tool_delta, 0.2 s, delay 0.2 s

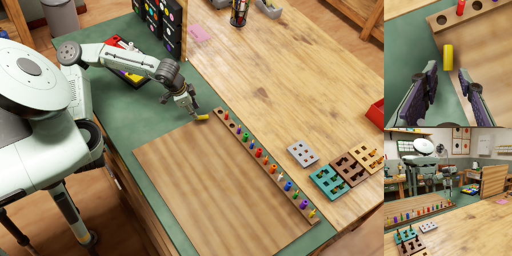R 54 1114 899, 40 91 7, 18 0 -98, 35. Base. Camera 2079, 3 81 59, 100 -4 0

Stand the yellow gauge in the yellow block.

R501500516500500500500 B500500500
